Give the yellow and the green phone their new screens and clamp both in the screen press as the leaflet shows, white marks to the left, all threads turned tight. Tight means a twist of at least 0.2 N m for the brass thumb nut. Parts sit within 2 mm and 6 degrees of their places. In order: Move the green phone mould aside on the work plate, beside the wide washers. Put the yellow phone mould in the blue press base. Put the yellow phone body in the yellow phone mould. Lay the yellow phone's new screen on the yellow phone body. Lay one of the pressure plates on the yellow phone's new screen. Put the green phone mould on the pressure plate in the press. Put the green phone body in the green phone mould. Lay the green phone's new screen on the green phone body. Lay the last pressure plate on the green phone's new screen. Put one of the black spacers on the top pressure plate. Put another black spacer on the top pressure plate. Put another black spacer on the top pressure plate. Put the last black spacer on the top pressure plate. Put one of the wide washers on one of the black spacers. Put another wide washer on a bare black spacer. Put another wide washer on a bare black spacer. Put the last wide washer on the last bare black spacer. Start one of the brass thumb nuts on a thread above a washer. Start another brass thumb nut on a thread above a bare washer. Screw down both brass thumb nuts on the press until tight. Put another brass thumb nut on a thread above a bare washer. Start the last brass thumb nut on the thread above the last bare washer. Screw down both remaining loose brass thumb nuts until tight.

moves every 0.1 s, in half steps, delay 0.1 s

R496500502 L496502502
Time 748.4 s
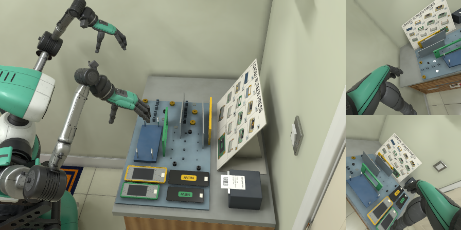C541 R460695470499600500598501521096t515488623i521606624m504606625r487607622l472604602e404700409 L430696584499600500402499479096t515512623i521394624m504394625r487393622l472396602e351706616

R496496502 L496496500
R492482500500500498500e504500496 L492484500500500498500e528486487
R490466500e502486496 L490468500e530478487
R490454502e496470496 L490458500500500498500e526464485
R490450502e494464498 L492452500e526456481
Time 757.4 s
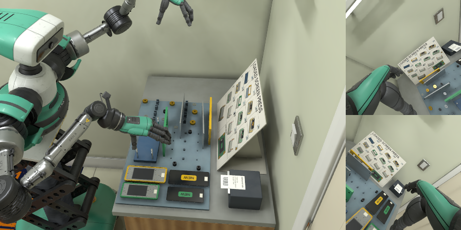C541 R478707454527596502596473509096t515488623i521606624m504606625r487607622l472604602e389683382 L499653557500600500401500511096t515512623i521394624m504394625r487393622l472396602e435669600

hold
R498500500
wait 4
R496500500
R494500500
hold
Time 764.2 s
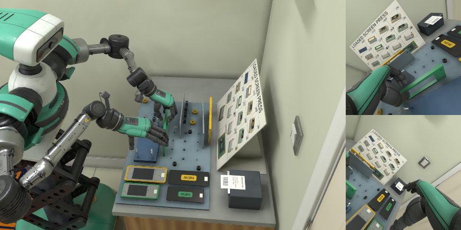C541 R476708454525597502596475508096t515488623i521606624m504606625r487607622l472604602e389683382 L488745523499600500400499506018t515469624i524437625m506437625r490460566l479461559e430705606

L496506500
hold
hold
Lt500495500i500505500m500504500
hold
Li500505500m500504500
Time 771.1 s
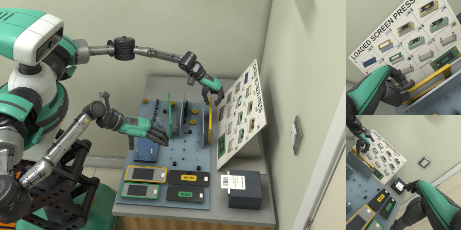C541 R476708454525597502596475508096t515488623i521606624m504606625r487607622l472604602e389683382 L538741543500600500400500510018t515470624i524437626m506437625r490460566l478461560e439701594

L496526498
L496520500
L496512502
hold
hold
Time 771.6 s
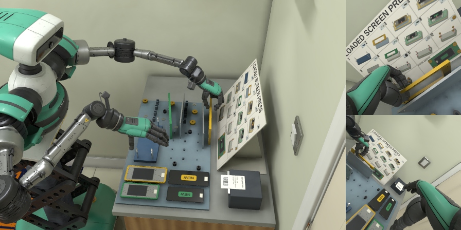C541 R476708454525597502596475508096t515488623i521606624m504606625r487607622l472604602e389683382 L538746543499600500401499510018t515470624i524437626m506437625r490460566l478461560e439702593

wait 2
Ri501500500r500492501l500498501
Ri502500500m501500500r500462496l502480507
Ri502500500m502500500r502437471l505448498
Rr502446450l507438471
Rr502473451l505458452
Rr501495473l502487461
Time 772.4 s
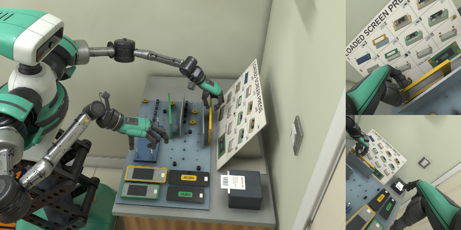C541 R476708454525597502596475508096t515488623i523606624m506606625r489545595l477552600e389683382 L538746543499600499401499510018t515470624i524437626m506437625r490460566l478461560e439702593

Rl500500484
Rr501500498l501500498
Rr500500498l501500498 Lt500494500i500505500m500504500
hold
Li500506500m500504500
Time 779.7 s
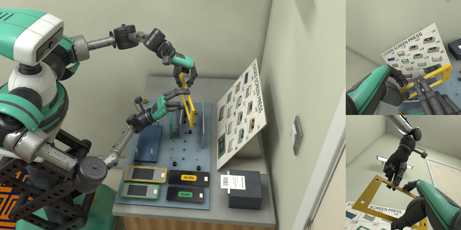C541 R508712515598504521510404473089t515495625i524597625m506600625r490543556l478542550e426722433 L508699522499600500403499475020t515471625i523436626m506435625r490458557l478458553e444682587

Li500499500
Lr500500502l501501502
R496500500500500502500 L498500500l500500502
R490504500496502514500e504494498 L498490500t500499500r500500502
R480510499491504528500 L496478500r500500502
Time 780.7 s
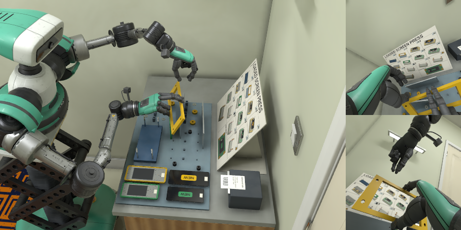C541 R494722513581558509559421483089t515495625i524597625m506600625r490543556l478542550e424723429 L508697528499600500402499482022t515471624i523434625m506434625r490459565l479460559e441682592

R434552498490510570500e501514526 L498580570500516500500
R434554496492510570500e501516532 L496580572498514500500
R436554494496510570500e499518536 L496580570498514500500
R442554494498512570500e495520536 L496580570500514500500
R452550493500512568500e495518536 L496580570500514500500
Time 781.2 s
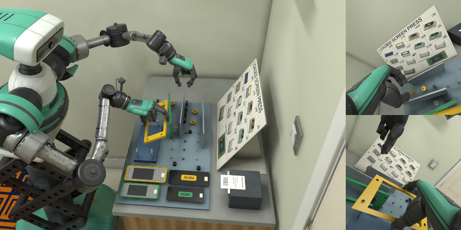C541 R477737512536593501592465481089t515495625i524597625m506600625r490543556l478542550e424727435 L508716544499600499400499494022t515471624i523434625m506434625r490459566l479460559e432691608

R466542495502510556500e501504524 L496582572500516500500
R480530497503508542500e508492510 L496580570500516500500
R490512498503504522500e508488504 L498564556500514500500
L497546540500512500500
R498500500 L497524522
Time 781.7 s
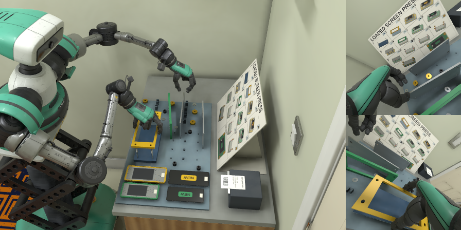C541 R469745511499600501597502475089t515495625i524597625m506600625r490543556l478542550e424728440 L508736562499600500400499509022t515471624i523434625m506434625r490459566l479460559e416696621

hold
hold
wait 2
R498504498498500502500
R500508498498500504500e508488494
R500510498e510484490 L498500500500502500500
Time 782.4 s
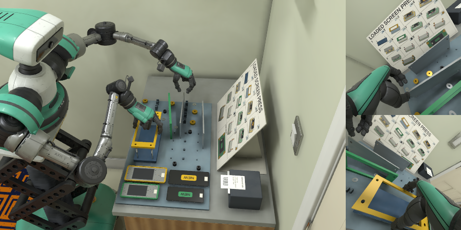C541 R469745511498600500597502475089t515495625i524597625m506600625r490543556l478542550e424728440 L508737563499600500400499509022t515471624i523434625m506434625r490459566l479460559e415696622

R500514498500500498500e506486488
R498514500e504490488
R498512500e506488490
R498510500e506488492
R498508500e506488494
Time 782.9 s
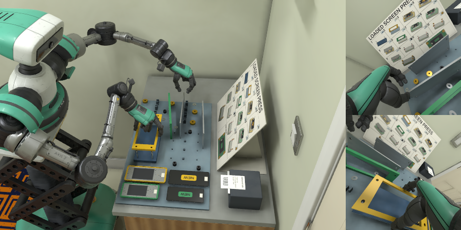C541 R470748511498600500597502475089t515495625i524597625m506600625r490543556l478542550e426724437 L508737563499600500401499510022t515471624i523434625m506434625r490459566l479460559e415696622

hold
hold
L496500500
hold
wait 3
R496512500
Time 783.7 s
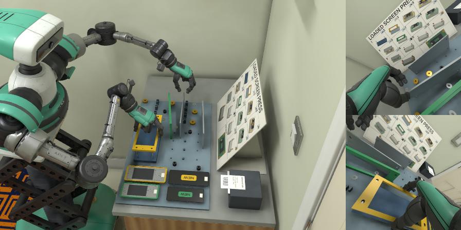C541 R470749511498600500597502475089t515495625i524597625m506600625r490543556l478542550e426723437 L508737563499600500401499510022t515471624i523434625m506434625r490459566l479460559e415696622

R496524500e502494492
R498536500e504488488
R498542500e500496490
R496544500
R496540498
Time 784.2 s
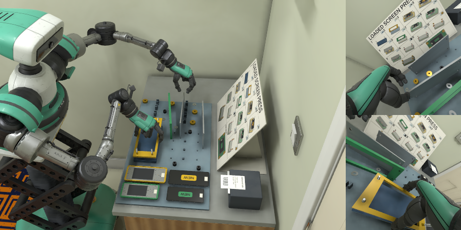C541 R470757511498600500597502475089t515495625i524597625m506600625r490543556l478542550e426723435 L508737563499600500401499510022t515471624i523434625m506434625r490459566l479460559e415696622

R498528500
R498518500t500523502i500487502m499488500
hold
hold
hold
hold
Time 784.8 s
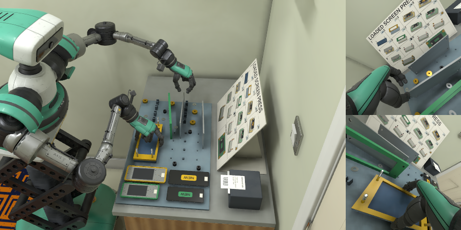C541 R470762511498600500597502475089t515495625i524597626m505600625r490543556l478542550e425725434 L508737563499600500401499510022t515471624i523434625m506434625r490459566l479460559e415696622

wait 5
R498504500
hold
hold
Rt499517502i500490501m500491500
Rt500506501i500497500m500497500
Rt500499500i500501500m500501500
R496502498t500499500i500502500
R496494498t500499500m500502500
R496484492t500499500i500501501m500502500
R497470476t500497499i500502500m500504500
R495464456t500498499i500504499m500503500r500500501l500500501
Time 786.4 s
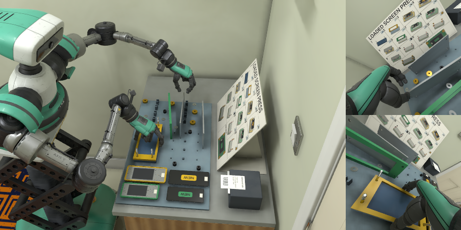C541 R470760509498600500597502475095t515492624i524600626m506603625r490543556l478542550e425724432 L508737563499600500401499510022t515471624i523434625m506434625r490459566l479460559e415696622

R492466438t500498499r500498504l501498504
R492474430i500505498r500499503l501498506e484482436
R492486438i500506498r500498506l500499503
R495496456t500499500m501500500l501498503
R495502478498500500500r500500504l501499503
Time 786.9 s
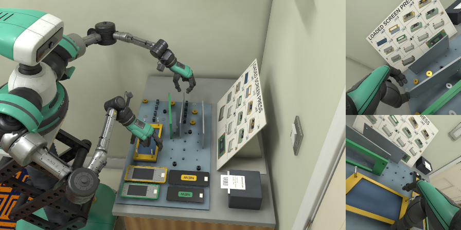C541 R469753495498600501597502475096t515489623i524600626m506605625r490541560l478540555e421721420 L508737563499600500401499510022t515471624i523434625m506434625r490459566l479460559e415696622

Rr500501503l501499503
Rr500500502
Rr500500502l500500502
R498498500t500507501i500499500m500497500r500499501
R496480498500504500500t500512501i500494500m500492500
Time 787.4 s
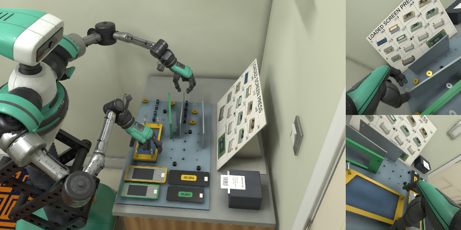C541 R468753492498600500597502475096t515488623i524602626m507605625r490541565l479539559e420721417 L508737563499600500401499510022t515471624i523434625m506434625r490459566l479460559e415696622

R496458494500510500500t500515501i500491500m500488500
R496434486500522500500t500512500m500488500e524466509
R495418476500534500500t500512500i500492499m500488500e536432503
R495422458500546500500t500513500i500491499m500488500e536388483
R494440440500556500500t500514500i500490500m500488500e523360469
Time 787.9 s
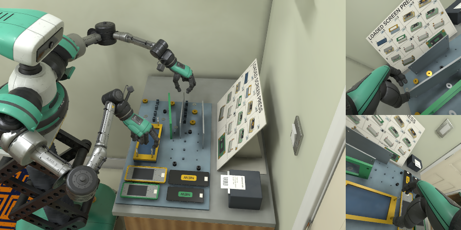C541 R468740489498600500592502461069t515507624i524591626m506590625r490540566l478539560e425713418 L508737563499600500401499510022t515471624i523434625m506434625r490459566l479460559e415696622

R492466426500564500500t500511500i500488500m500488500e505372466
R490490420500566500500t500502500i500488500m500490500e491404468
R492514418500566502500t500502500i500495500m500495500e485438470
R492530418500566502500t500498500i500498500m500499500e485460478
R492548420500566500500t500506499i500498499m500498499l501500499e485472480
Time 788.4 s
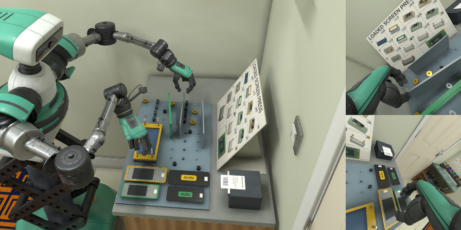C541 R467733471499600501558502418040t515519625i524574625m506573625r490540566l478539560e425685410 L508737563499600500401499510022t515471624i523434625m506434625r490459566l479460559e415696622

R492560424498564500500t500501500i500497500m500499500l501500500e490480486
R492572432498560500500t500504500m500498500e498484500
R495578444500556500500t500510498i500495499m500494499r500501498l500501498e506490510
R495568462500544500500t499500500i500499500m500499500r500500501l500501500e512492518
R495554480500530500500i500501500m500501500r500500501l500500501e515500520
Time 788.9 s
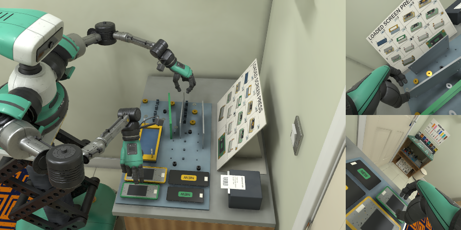C541 R465752451500600502500502400028t515527623i524570625m506569625r490540565l479539559e422679406 L508737563499600500401499510022t515471624i523434625m506434625r490459566l479460559e415696622

R498528492498514500500t500494501m500503501e512500518
R496510498
R496502500500500500500
hold
hold
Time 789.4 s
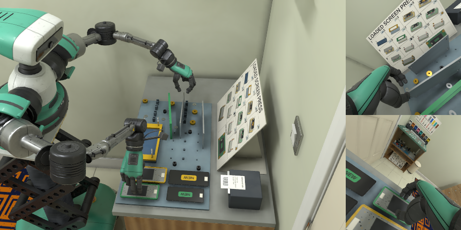C541 R465757449500600501490501400036t515522624i524572625m506572625r490540566l479539560e423678408 L508737563499600500401499510022t515471624i523434625m506434625r490459566l479460559e415696622

hold
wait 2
R498508500
R498518500
R498526500
R498526500
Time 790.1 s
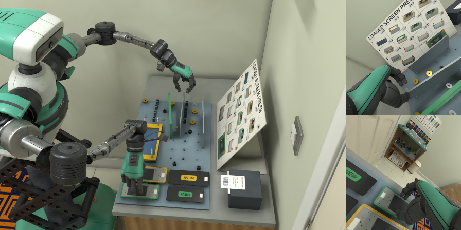C541 R465759449500600501490501400036t515522624i524572625m506572625r490540566l479539560e424679408 L508737563499600500401499510022t515471624i523434625m506434625r490459566l479460559e415696622

R498520498
R496512498
R496506494
R496506488
R496506484m500501500
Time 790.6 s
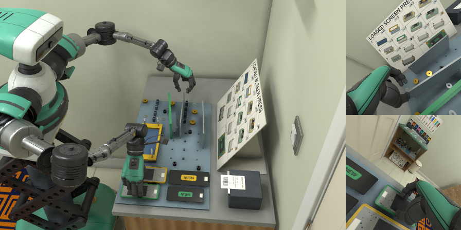C541 R465762449500600501490501400036t515521624i523572625m506571625r490540566l479539560e424681408 L508737563499600500401499510022t515471624i523434625m506434625r490459566l479460559e415696622

R496506484t500502500
R496502488m500502501
R496500492
R496496494
R496492498m500502500
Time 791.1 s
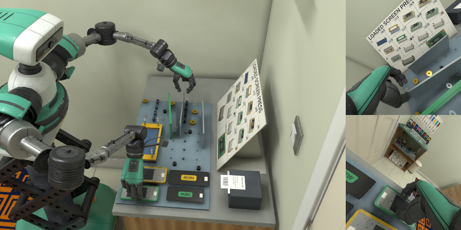C541 R465762446500600501490501400035t515522624i523572625m506572625r490540566l479539560e422681406 L508737563499600500401499510022t515471624i523434625m506434625r490459566l479460559e415696622

Rm500501500
hold
R498500500m500499500
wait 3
R501494522t500494500i500505500m500505500
R507488550t500488500i500511500m500511500
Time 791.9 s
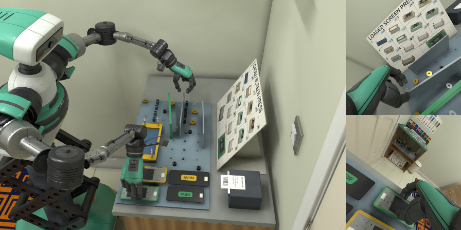C541 R465761446500600501490501400035t515522624i524572625m506572626r490540566l479539560e422681405 L508737563499600500401499510022t515471624i523434625m506434625r490459566l479460559e415696622

R514484580t500484500i500516500m500516500e546500571
R519484596t500483500i500517500m500517500e550492589
R516492586e542488587
R510500564e528496565
R503502532
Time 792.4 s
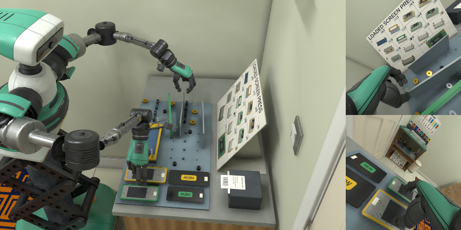C541 R469758465499600501490501400075t515502625i524592625m506592626r490540566l479539560e431678421 L508737563499600500401499510022t515471624i523434625m506434625r490459566l479460559e415696622

R498502510
hold
hold
hold
hold
hold
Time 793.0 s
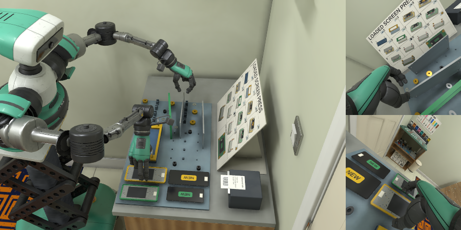C541 R470758469500600501490501400079t515500624i524594625m506594626r490540566l479539560e433678425 L508737563499600500401499510022t515471624i523434625m506434625r490459566l479460559e415696622

R496506498
R496512498
R496518500
R496522500
R496524500
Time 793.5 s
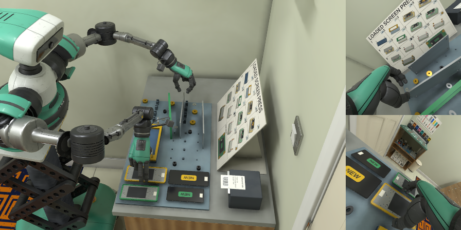C541 R470761469500600501490501400079t515500624i524594625m506594626r490540566l479539560e433679426 L508737563499600500401499510022t515471624i523434625m506434625r490459566l479460559e415696622

R496524500
R496518500
R498512500
hold
hold
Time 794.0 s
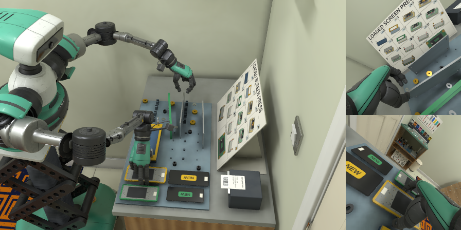C541 R470765469500600501490501400079t515500624i524594625m506593626r490540566l479539560e434682426 L508737563499600500401499510022t515471624i523434625m506434625r490459566l479460559e415696622

hold
Rt500505500i500494500m500495500
hold
Ri500494500
Rt500499500i500502500m500495500
Rt500504500i500498500m500498499r500500499l500500499
Rt500509500i500495500m500497499r500500497l500500498
Rt500514500i500493500m500496499l501500497
